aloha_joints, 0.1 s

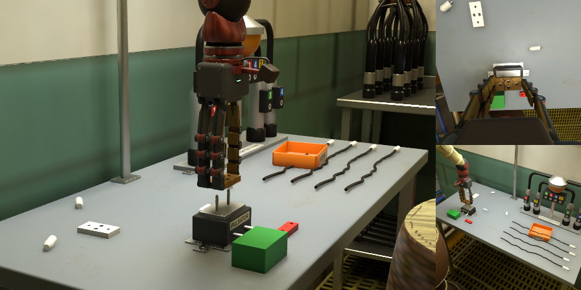R joints 3 4 27 110 0 38 -5, 491 -20 994, 0 0 -100, 4 -100 0, 63. Torso joints 251. Base. Camera -12 839 1259, 50 -84 -22, -86 -51 1
[0.046, 0.078, 0.478, 1.921, 0.005, 0.665, -0.093, 0.48, 0.251, 0.000, 0.000, 0.000]

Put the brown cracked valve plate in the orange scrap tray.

[0.066, 0.084, 0.477, 1.914, 0.005, 0.667, -0.113, 0.41, 0.251, 0.000, 0.000, 0.000]
